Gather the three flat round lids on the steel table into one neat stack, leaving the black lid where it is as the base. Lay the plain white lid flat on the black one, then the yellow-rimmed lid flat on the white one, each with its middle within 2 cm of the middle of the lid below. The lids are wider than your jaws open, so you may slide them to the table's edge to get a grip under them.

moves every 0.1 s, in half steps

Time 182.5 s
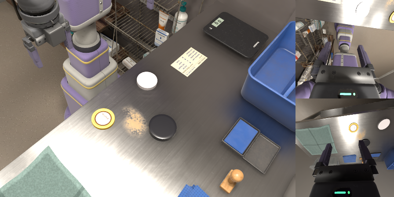C556 R457609351500600500566500575068e407577371 L517614411500600500434500425068e534574464

R499498504 L499500504
L506500511
L517498523
L532498542
L546500556
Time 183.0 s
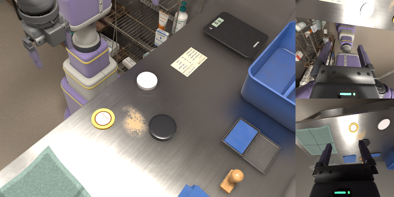C556 R457608351500600500566500575068e407577371 L522614417500600500434500425068e536575469

L551500563
L551498563
L542498551
L529500535
L515500521
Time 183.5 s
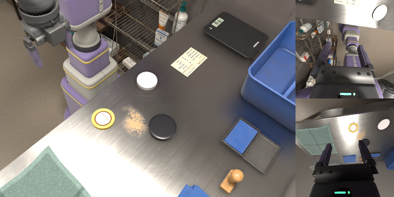C556 R457608351500600500566500575068e407577371 L533614430500600500434500425068e539580484

hold
hold
hold
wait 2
L499498506
hold
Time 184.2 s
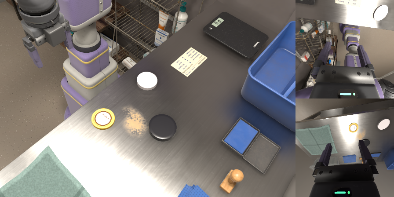C556 R457608351500600500566500575068e407577371 L533614430500600501434501425068e539580485

hold
hold
R500500502498498500500
R506504499496490501500
R515510492489476504500
R525520484483460507500 L499500504
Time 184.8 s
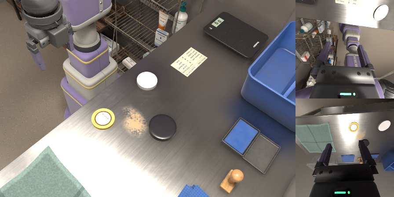C556 R459610350499600496559504581068e408577371 L533613430500600501434501425068e539580485

R538528480478442511500
R548534477473422514500
R560542477471406518500
R574550482470390523500
R586556492469376529500
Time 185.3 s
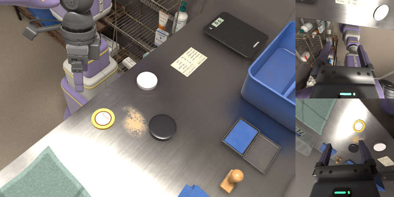C556 R471619343496596472495527596068e419576368 L533613431500600501434501425068e539580485

R596564508470366534500
R601572527472358534500
R603578549474354534500
R600580571474354532500e566538493
R591578588475358526500e561542496
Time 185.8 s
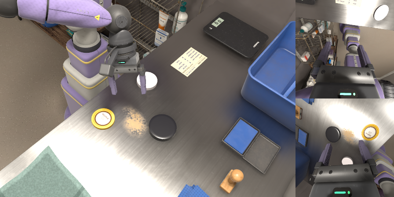C556 R499639349518588455403524509068e438582365 L533613431500600501434501425068e539580485

R577572600479368519500e553544499
R560564605482382513500e546542502
R544554600485400508500e536540502
R530540588489420504500e528536503
R517528568492440501500e522528504
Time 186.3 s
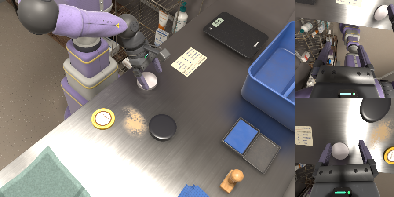C556 R517658377547586477453502412068e449593366 L533614431500600501434501425068e539580485

R507516544496464499500e512518502
R501506518498484498500e504506501
R499500506e502502500
R498498502
hold
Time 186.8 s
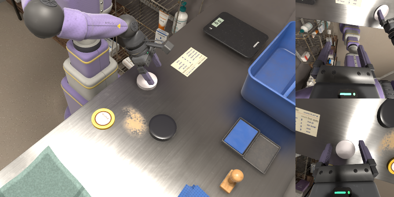C556 R519660383551585484469500405068e451595366 L533614431500600501434501425068e539580485

hold
hold
R496498501
hold
R496498501
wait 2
R500514502
R502530502
R502540502
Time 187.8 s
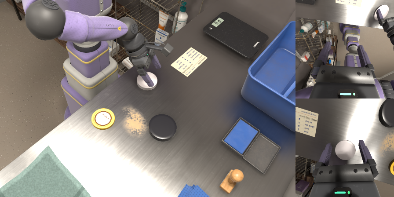C556 R519663383551585484469500405068e451597366 L533614431500600501434501425068e539580485

R501544504
R499536506500500500500
R497526506
R491514505
R489506504
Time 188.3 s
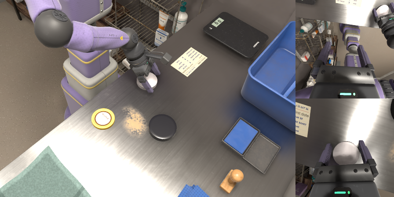C556 R519672384550585484469500405068e453603367 L533614431500600501434500425068e539580485

R491500503
hold
hold
R498498502500500500494
hold
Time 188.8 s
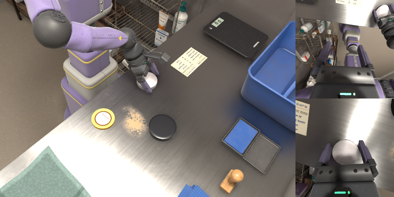C556 R518672384550585484469500405067e453603367 L533614431500600501434500425068e539580485

hold
R498500502500500500494
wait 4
R496496501
R496476501
R498456502
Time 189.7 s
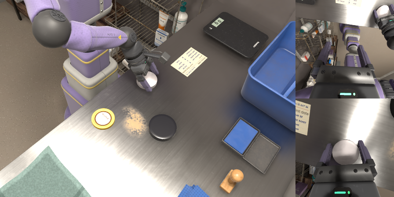C556 R518671384550585484469500405065e453602366 L533614431500600501434500425068e539580485

R498452502
R498458500
R498474502
hold
hold
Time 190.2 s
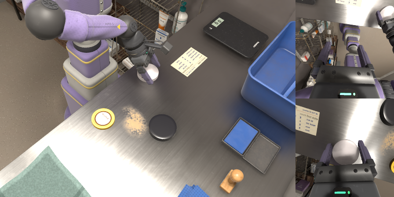C556 R518662384550585484469500405065e451596366 L533614431500600501434500425068e539580485

hold
R501500482500504500500
R506500461500510500500
R513500435500516500500
R518500418500520500500
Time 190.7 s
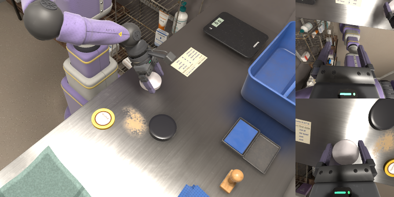C556 R521662374548585480461500408065e450596366 L533614431500600501434500425068e539580485

R519500408498524500500
R520500404498524500500
R520498402498524498500
R519498406498524498500
R516502417498522500500
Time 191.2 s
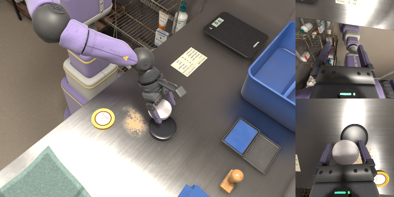C556 R526663349543585470443500418065e454599367 L533614431500600501434501425068e539580485

R511506435498518500500
R506512461498512500500
R501516482
R499518494
R498518500500500498510
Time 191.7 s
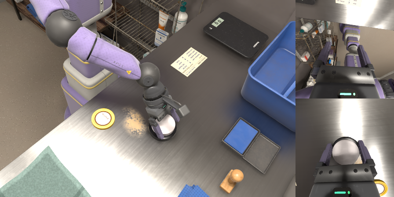C556 R529667339540585466436500423065e459604370 L533613431500600501434501425068e539580485

hold
R495502503
hold
hold
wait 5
R495496505
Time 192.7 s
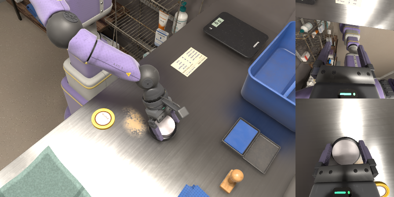C556 R529668339541585466436500423068e459606370 L533614431500600501434501425068e539580485

hold
hold
hold
R497478504
R496458501
R477452502e486466490
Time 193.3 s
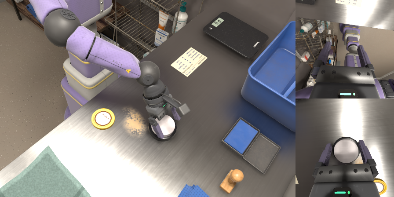C556 R529665339541585466436500423068e458603369 L533614431500600501434501425068e539580485

R455458505
R424474508
R399492510500502502500
R389500512
R388502514e395508487
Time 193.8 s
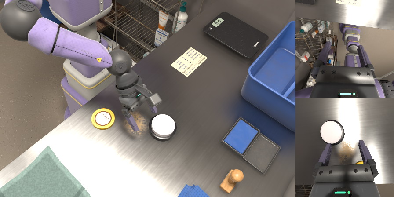C556 R508658340540585465435500424068e437595363 L533613431500600501434500425068e539580485

R393502513
R403502512
R425502510
R450502508
R475500504
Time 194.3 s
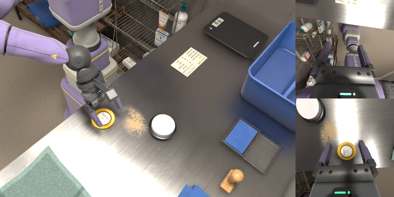C556 R485658343540585465435500424068e414598364 L533613431500600501434501425068e539580485

hold
hold
hold
hold
hold
hold
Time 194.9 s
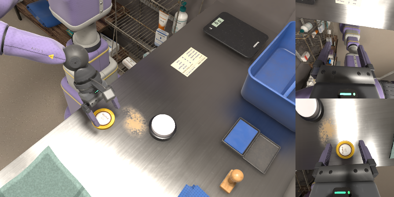C556 R484658342540585465435500424068e413598364 L533613431500600501434501425068e539580485

R502500502
hold
hold
hold
R499514504
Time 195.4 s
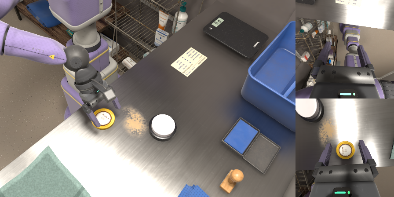C556 R485659342540585465435500424068e413598364 L533613431500600501434501425068e539580485

R501530504500502498500
R503542505
R503548505
R501542506500502500500
R497530508
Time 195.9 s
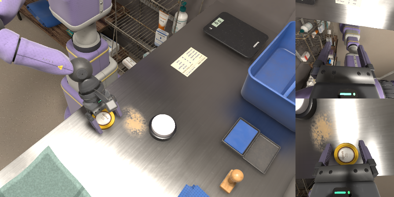C556 R486671343540585465434500425068e418602363 L533614431500600501434501425068e539580485

R492514509
R490504511
R490500511
R490498511
R495498507
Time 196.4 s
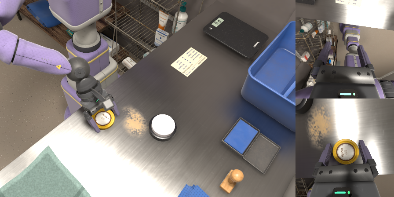C556 R483672345540585465434500425068e416603363 L533613431500600501434501425068e539580485

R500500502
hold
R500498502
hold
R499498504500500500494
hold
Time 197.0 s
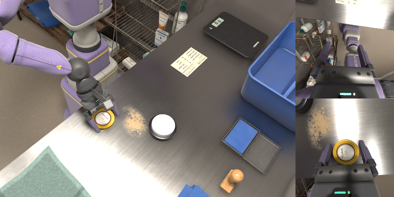C556 R484672345540585465434501425067e416603363 L533613431500600501434501425068e539580485

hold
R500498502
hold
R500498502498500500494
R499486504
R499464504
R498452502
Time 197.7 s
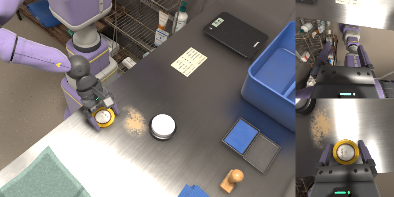C556 R484669345540584465434500425066e415602363 L533614431500600501434501425068e539580485

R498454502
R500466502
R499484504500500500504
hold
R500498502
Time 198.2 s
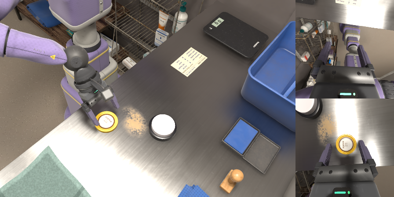C556 R484662345540585465434500425067e413600364 L533613431500600501434501425068e539580485

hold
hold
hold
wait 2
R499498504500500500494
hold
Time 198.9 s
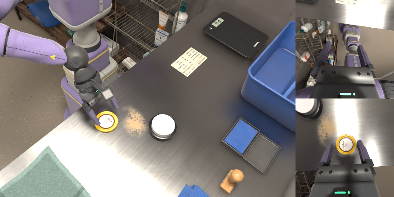C556 R484662345540585465434500425061e413600364 L533613431500600501434501425068e539580485

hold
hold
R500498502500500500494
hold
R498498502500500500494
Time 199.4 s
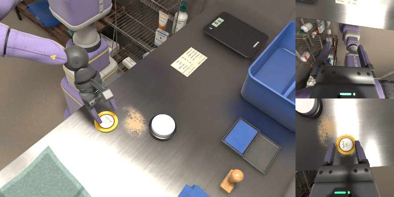C556 R484662345540585465434500425049e413600364 L533613431500600501434501425068e539580485

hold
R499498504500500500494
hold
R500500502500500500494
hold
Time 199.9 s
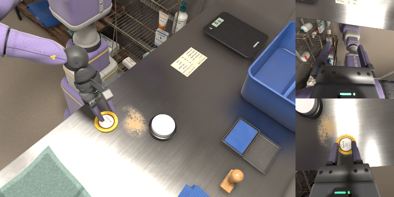C556 R484662345540585465434501425031e413600364 L533613431500600501434501425068e539580485

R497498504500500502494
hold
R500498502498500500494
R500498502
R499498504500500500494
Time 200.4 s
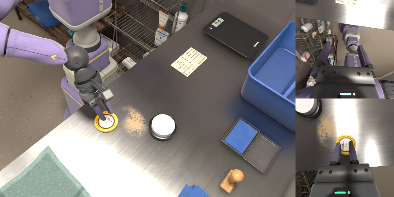C556 R484662345540585465434500425019e413600364 L533613431500600501434501425068e539580485

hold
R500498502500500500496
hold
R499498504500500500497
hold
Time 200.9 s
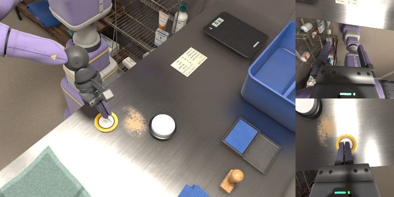C556 R484662345539585465434500425001e413600364 L533613431500600501434501425068e539580485

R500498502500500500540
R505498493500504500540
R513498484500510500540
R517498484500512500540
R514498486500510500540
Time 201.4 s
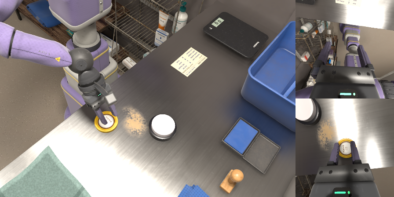C556 R486662342537585463429500429035e417599363 L533613431500600501434501425068e539580485

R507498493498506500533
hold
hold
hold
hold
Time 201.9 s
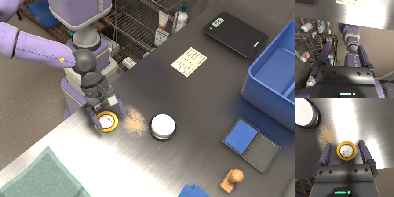C556 R487662340536585461428500431068e418599363 L533613431500600501434501425068e539580485

R502518502500498500500
R502536500500496500500
R500544500500496500500
R499542504500496500500
R494526509
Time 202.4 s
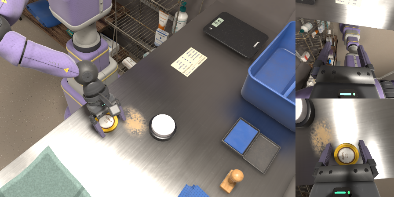C556 R488671340537585463430500429068e421603362 L533614431500600501434501425068e539580485

R490510511
R488500512
R490498513
hold
R500500502
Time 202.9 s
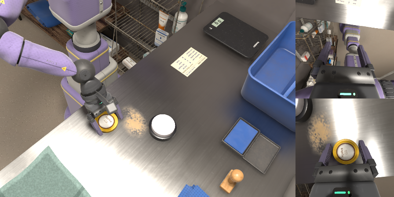C556 R486672342538585463430500429068e419604363 L533613431500600501434501425068e539580485

hold
hold
R498498502500500500494
hold
R499498504
hold
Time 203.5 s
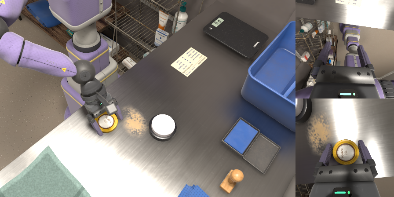C556 R486672342538585463430500429066e419604363 L533613431500600501434501425068e539580485

hold
R500498502500500500494
R498494502
R497476504
R499456504
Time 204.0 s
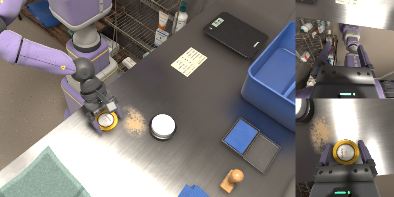C556 R486669342538585463430500429066e419603363 L533614431500600501434501425068e539580485

R500450502
R500456502
R500474502
hold
hold
hold
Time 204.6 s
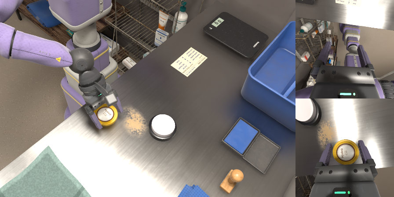C556 R486662342538585463430500429066e416600363 L533614431500600501434501425068e539580485

R522498502500498500500
R547496500
R574494496498496500500
R596492495498494500500e598488498
R606490495500494500500
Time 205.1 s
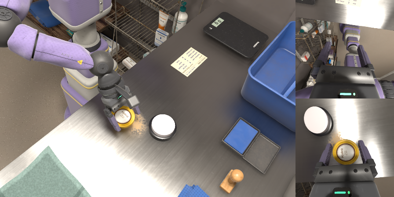C556 R502661340538585464432500427066e432598362 L533613430500600501434501425068e539580485

R606488495498494498500
R600490496498494498500
R588494496
R559504499500498498500
R530514501
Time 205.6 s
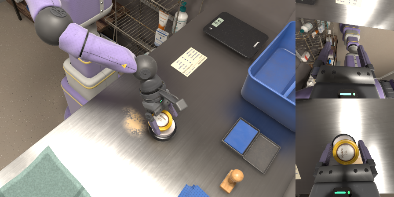C556 R527661339540585466435500424066e455601368 L534614431500600501434501425068e539580485

R512518500498498498500
R502520500498498500510
R496512501
R495502503
hold
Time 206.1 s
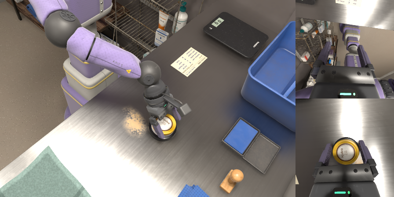C556 R529665338540585466436500423068e458605369 L533613431500600501434501425068e539580485

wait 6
R493498503
hold
hold
hold
R498482502
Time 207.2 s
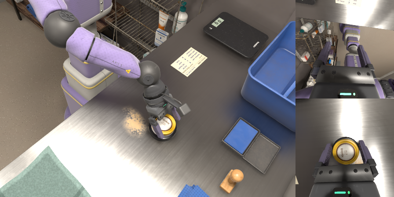C556 R529665338540585466436500423068e458605369 L533614431500600501434501425068e539580485

R498464502
R491452503
R479450503
R457452503
R436458506
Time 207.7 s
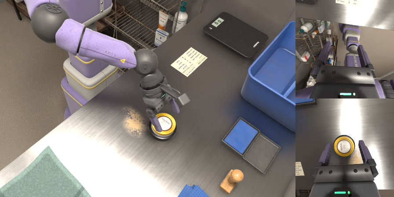C556 R524653338540585466436500423068e451598366 L533614431500600501434500425068e539580485

R424462506e430470482
R418466507e427476486
R422468507e426482492
R430472507
R446478505
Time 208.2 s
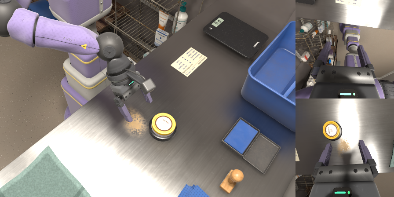C556 R504644340541585466436500423068e430591363 L533613431500600501434501425068e539580485

R465486504
R483494503
R493498503
hold
hold
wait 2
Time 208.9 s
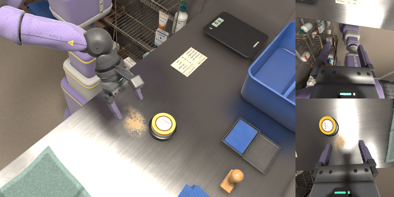C556 R500642340540585466436500423068e425591363 L533613431500600501434501425068e539580485

hold
R502500502
hold
R499498504
hold
hold
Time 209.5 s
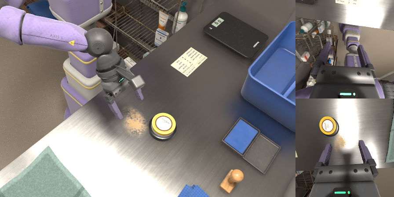C556 R500642340540585466436500423068e425591363 L533613431500600501434501425068e539580485

hold
hold
hold
hold
hold
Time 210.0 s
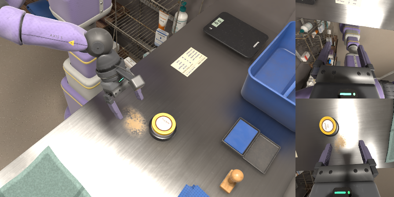C556 R500642340540585466436500423068e425591363 L533613431500600501434501425068e539580485

done
